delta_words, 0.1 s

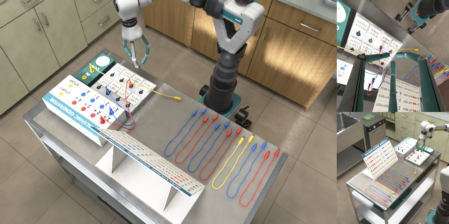R -121 957 881, 10 99 -10, 84 -14 -52, 22, tips 0 -17 200, 15 9 200, -15 9 199. Base. Camera 1157, 1 84 55, 100 -1 0

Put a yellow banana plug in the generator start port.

R right 66 down 3 near 22 tipaway 1 cw 11 tipright 3 open 1t500499500i500501500m500499500 B500500500
